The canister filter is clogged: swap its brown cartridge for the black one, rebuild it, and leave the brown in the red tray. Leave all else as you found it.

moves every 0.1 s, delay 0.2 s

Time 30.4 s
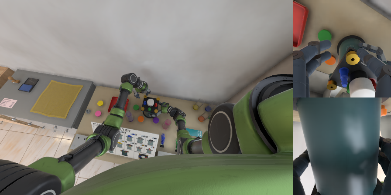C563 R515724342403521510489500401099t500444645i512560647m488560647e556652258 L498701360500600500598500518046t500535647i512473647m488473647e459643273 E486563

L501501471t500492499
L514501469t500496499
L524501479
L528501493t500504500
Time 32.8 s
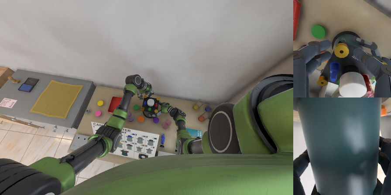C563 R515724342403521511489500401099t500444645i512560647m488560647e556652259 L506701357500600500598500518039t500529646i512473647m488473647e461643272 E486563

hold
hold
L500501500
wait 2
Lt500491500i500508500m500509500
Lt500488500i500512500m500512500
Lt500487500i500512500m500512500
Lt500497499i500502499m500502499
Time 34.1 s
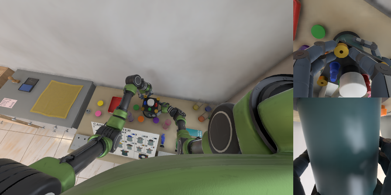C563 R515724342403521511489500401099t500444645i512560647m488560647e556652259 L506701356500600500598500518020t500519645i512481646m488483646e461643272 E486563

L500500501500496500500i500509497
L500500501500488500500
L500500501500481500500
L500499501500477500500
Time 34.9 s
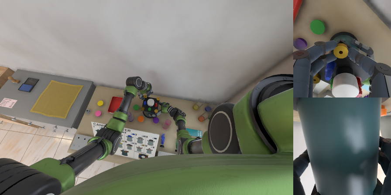C563 R515724342403521511489500401099t500444645i512560647m488560647e556652259 L506701357500600500591500541017t500517644i512483646m488484645e461644268 E486563

hold
hold
L500495500
L497491500
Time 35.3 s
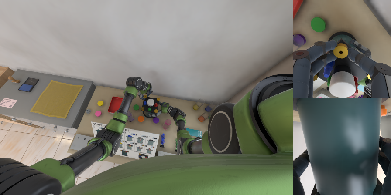C563 R515724342403521511489500401099t500444645i512560647m488560647e556652259 L506700357500600500590500544017t500517644i512483646m488484645e461645268 E486563

L490490496
L479493492500501501500
L464497485499502501500
L450499480499503501500
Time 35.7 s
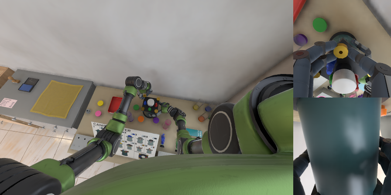C563 R515724342403521511489500401099t500444645i512560647m488560647e556652259 L503697356500600500590500544017t500517644i512483646m488484645e460645266 E486563

L440500476499504501500t500490497m500508497
L434500473499504501500
L433500472499505502500
L432500472499504502500
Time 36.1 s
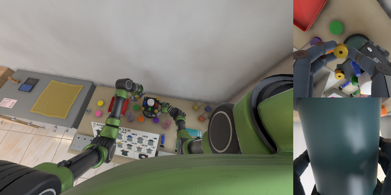C563 R516724342403521511489500401099t500444645i512560647m488560647e556652259 L486697349499600500591501541017t500517645i512483646m488484645e454648258 E486563

L432500472499505502500
L431500472499504502500
L432500472499505502500
L432501472499504502500
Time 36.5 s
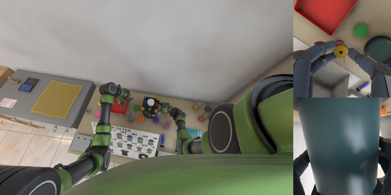C563 R516724342403521511489500401099t500444645i512560647m488560647e556652259 L464697341498600500593502536017t500517645i512483646m488484645e449651249 E486563

L432503472499505502500
L432507473499504502500
L434517474499504502500
L437528475499504501500
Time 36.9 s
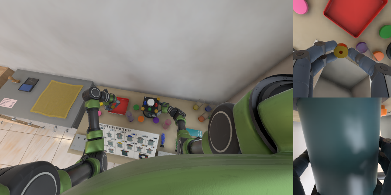C563 R516724342403521511489500401099t500444645i512560647m488560647e557652259 L442698332496600499595504531017t500517645i512483646m488484645e447651244 E486563

L442539476499504501500
L446546478499504501500
L449551479499503502500
L451553480500503502500
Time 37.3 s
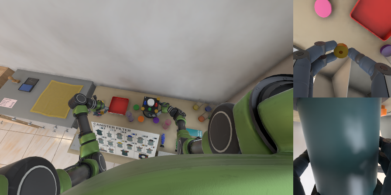C563 R516724342403521511489500401099t500444645i512560647m488560647e557652259 L425706326496600499596504528017t500517645i512483646m488484645e445651243 E486563

L453555481500503502500
L458555483
L468551487499502502500
L478544491
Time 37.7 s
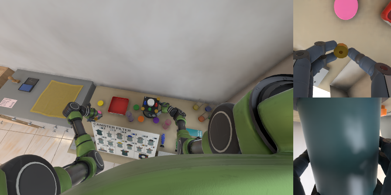C563 R516724342403521511489500401099t500444645i512560647m488560647e557652259 L407725319495600499597505524017t500517645i512483646m488484645e441651246 E486563

L489532495
L495522498
L499512500
hold
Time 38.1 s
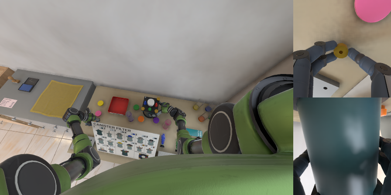C563 R516724342403521511489500401099t500444645i512560647m488560647e557652259 L401737316494600498597507523017t500517645i512483646m488484645e437650249 E486563

hold
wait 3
Lt500493498i500507498m500506498
L501499500t500498499i500502499m500502499
L501498500t500501500i500499500m500499500
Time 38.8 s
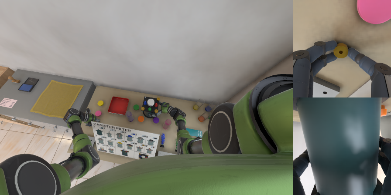C563 R516724342403521511489500401099t500444645i512560647m488560647e557652259 L401739317493600498597507523017t500517645i512483646m488484645e436650250 E486563

L501497501t500502500i500498500m500498500
L501490501t500503500i500497500m500497500
L502481501t500504500i500496500m500496500
L505465501t500507500i500493500m500492500
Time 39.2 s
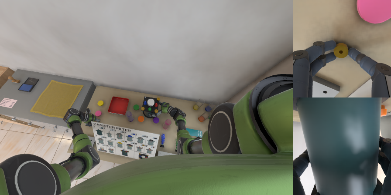C563 R516724342403521511489500401099t500444645i512560647m488560647e557652259 L401738317493600498597507523022t500520645i512480646m488482646e437650250 E486563

L509451501t500507500m500493501
L520441502500499499500m500494501
L530438503500498499500
L541439504500496499500
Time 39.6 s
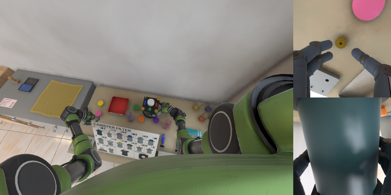C563 R516724342403521511489500401099t500444645i512560647m488560647e557652259 L403725317493600499597507523036t500527645i512474646m488475646e440651246 E486563

L549442505500496499500
L555448506500495499500
L560454506500495499500
L566464507500495499500
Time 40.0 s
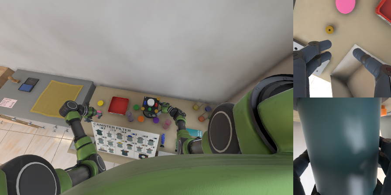C563 R516724342403521511489500401099t500444645i512560647m488560647e557652259 L415708318494600499596506527038t500528645i512473646m488473646e445652241 E486563

L570474508501494499500
L573485508500494498500
L574493508501494498500
L575498508501494498500
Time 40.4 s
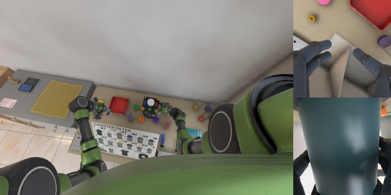C563 R516724342403521511489500401099t500444645i512560647m488560647e557652259 L435697320494600499594506532038t500528645i512473646m488473646e449652235 E486563

L575500508501494498500
L576501508501493498500
L575501508501493498500
L575501509501493498500
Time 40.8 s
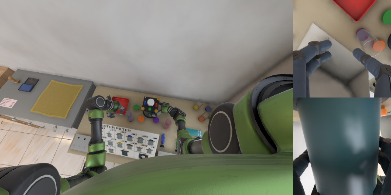C563 R516724342403521511489500401099t500444645i512560647m488560647e556652259 L461696322496600499592504540038t500528645i512473646m488473646e449652230 E486563

L575501509501494498500
L575501509501494498500
L576501509501494498500
L576500509501494498500
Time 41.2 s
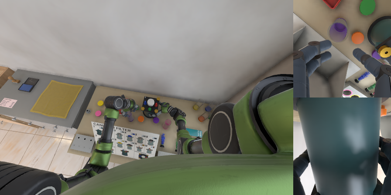C563 R516724342403521511489500401099t500444645i512560647m488560647e556652259 L482696323497600499589503545038t500528645i512473646m488473646e449652232 E486563

L575500508500494498500
L573500508500494498500
L568500508501494498500
L557500507501495498500
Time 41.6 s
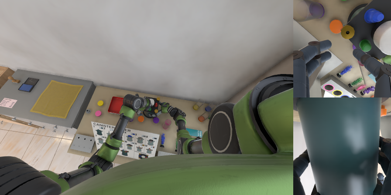C563 R516724342403521511489500401099t500444645i512560647m488560647e556652259 L505696326498600500586502551038t500528645i512473646m488473646e452652240 E486563

L544500505501496499500
L527501503
L514502502
L505509501
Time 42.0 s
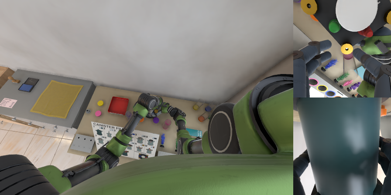C563 R515724342403521511489500401099t500444645i512560647m488560647e556652259 L523696327499600500583500556038t500528645i512473646m488473646e458650247 E486563

L502515500
L500518500
L500517500
hold
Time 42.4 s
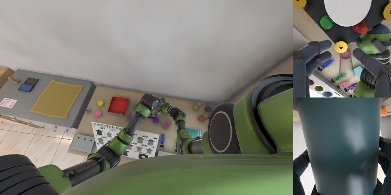C563 R515724342403521511489500401099t500444645i512560647m488560647e556652259 L525699327500600500583500556038t500528645i512473646m488473646e460650248 E486563

hold
L500502501
hold
hold
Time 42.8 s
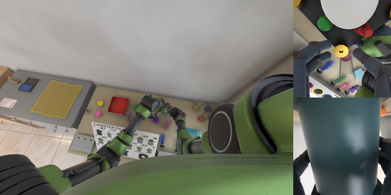C563 R515724342403521511489500401099t500444645i512560647m488560647e556652259 L525702327500600500583500556038t500528645i512473646m488473646e460650248 E486563

L484501501
L470501501
L463501496
L469500490
L481501481499500500500t500496500
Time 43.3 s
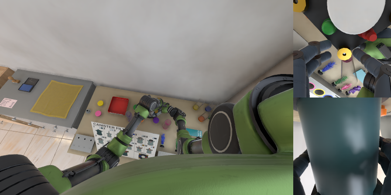C563 R515724342403521511489500401099t500444645i512560647m488560647e556652259 L520702328500600501583500556040t500530645i512473646m488473646e457651246 E486563

L496501474t500494500
L513501474t500495500
L526501477t500497500
L531500491
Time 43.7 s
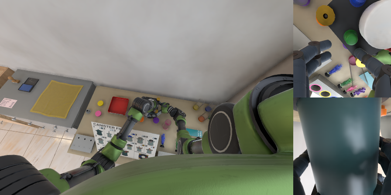C563 R516724342403521511489500401099t500444645i512560647m488560647e557652258 L514702322500600500582500557036t500526645i512473646m488473646e453652239 E486563

L529501505t500505501
L518500518t500506501
L504500526t500507501
L488500526t500507501
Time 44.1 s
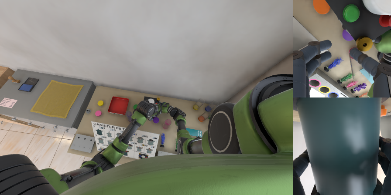C563 R515724343403521511489500401099t500444645i512560647m488560647e556652259 L522702320500600500583500556033t500523645i512473646m488473646e456651243 E486563

L476500522
L471501509
L472501496t500495499
L483501483t500492499
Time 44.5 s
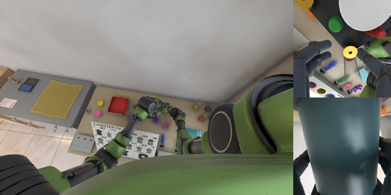C563 R515724342403521511489500401099t500444645i512560647m488560647e556652259 L520702326500600500583500556045t500535646i512473646m488473646e457651245 E486563

L496501475t500490499
L513501474t500490499
L526501476t500493499
L531500490
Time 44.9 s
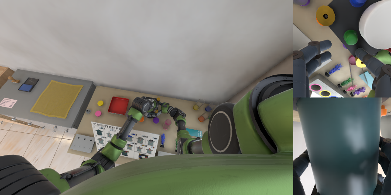C563 R516724342403521511489500401099t500444645i512560646m488560647e557652258 L514702323500600501582500557037t500527645i512473646m488473646e453652239 E486563

L529500504t500504501
L517500518t500505501
L504500526t500507501
L488500526t500507501
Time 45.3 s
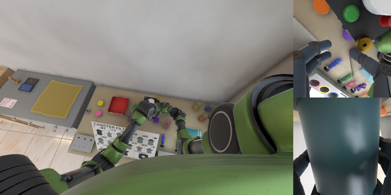C563 R515724343403521511489500401099t500444645i512560647m488560647e556652259 L522702320500600500583500556031t500522644i512473646m488473646e456651243 E486563

L475500523t500506501
L470501510t500499500
L471501496
L483501483t500493499
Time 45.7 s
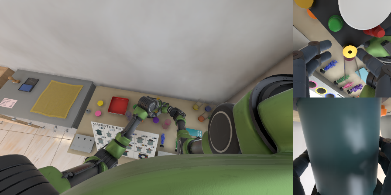C563 R515724342403521511489500401099t500444645i512560647m488560647e556652259 L520701326500600500583500556044t500534646i512473646m488473646e457651245 E486563

L496501475t500491499
L513501474t500491499
L526501477t500494499
L531501491
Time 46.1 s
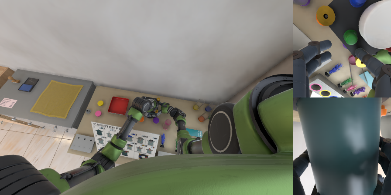C563 R516724342403521511489500401099t500444645i512560646m488560647e556652258 L514701324500600501582500557040t500530646i512473646m488473646e454652241 E486563

L529501504t500504501
L517501518t500506501
L504500525t500508502
R500510497 L488500526t500508502
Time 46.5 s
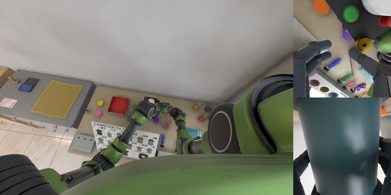C563 R516724343403521511489500401099t500444645i512560647m488560647e556652259 L522702320500600500583500556031t500521644i512473646m488473646e456651243 E486563

L475500523t500506501
L470501510
L471501497t500496499
L483501483t500493499
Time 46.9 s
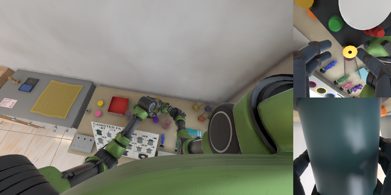C563 R515724342403521511489500401099t500444645i512560647m488560647e556652259 L519701326500600500583500556045t500535647i512473646m488473646e456651245 E486563

L496501475t500491499
L513501474t500491499
L526501476t500494499
L531500490
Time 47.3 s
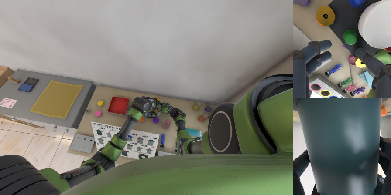C563 R516724342403521511489500401099t500444645i512561646m488560647e556652258 L514701324500600501582500557041t500531646i512473646m488473646e454652241 E486563

L529501504t500504501
L517501518t500506501
L503500526t500507501
L487500526t500507501
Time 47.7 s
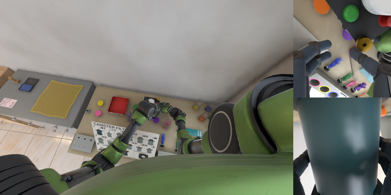C563 R516724343403521511489500401099t500444645i512560646m488560647e556652260 L521701319500600500582500557031t500522644i512473646m488473646e454652241 E486563

L475500523t500505501
L470501510
L472501496t500495500
L483501483t500493499
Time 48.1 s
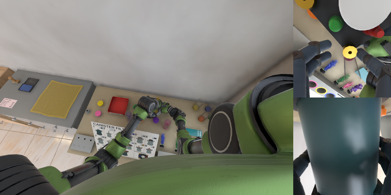C563 R515724342403521511489500401099t500444645i512561646m488560647e556652259 L520701326500600500583500556044t500534646i512473646m488473646e456651245 E486563

L497501475t500493499
L513500475t500495499
L525501480
L530500493t500503501
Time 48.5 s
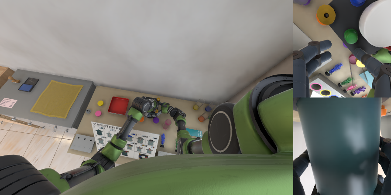C563 R516724342403521511489500401099t500444645i512561646m488560647e557652259 L514701322500600500582500557035t500525645i512473646m488473646e453652240 E486563

L527501506t500505502
L516501518t500507502
L503501525
L487500525t500504501
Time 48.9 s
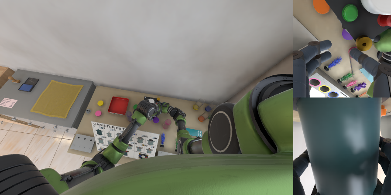C563 R516724343403521511489500401099t500444645i512560646m488560647e556652259 L521701319500600500583500556034t500524645i512473646m488473646e455652241 E486563

L475501520
L471501508
L473502495t500495499
L484501483t500494498
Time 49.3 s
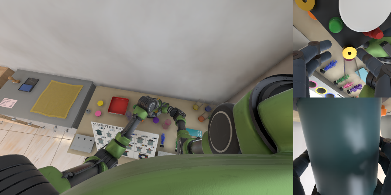C563 R515724342403521511489500401099t500444645i512561646m488560647e556652259 L519701327500600500583500556044t500534647i512473646m488473646e456651245 E486563

L497501475t500494498
L513501475t500496499
L524501480
L529501492
